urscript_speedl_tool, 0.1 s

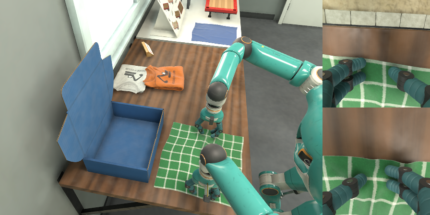R 209 808 636, 0 100 0, 98 0 -18, 26, tips 0 -22 145, 12 20 147, -12 22 147. L 152 807 366, 0 100 0, -98 0 20, 32, tips 0 26 144, 12 -23 147, -12 -23 147. Base. Camera 825, 1 72 70, 100 -1 0

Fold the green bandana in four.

speedl(in_tool([0.000, 0.000, 0.000, 0.00, 0.00, 0.00]), a=5) # right
rq_move(216) # right
set_thumb([0.000, 0.062, -0.022]) # right
set_index([0.000, -0.058, -0.011]) # right
set_middle([0.000, -0.069, -0.011]) # right
speedl(in_tool([0.000, 0.000, 0.000, 0.00, 0.00, 0.00]), a=5) # left
rq_move(199) # left
set_thumb([0.000, 0.000, 0.000]) # left
set_index([0.000, 0.014, 0.008]) # left
set_middle([0.000, 0.011, -0.001]) # left
set_base([0.000, 0.000, 0.00])
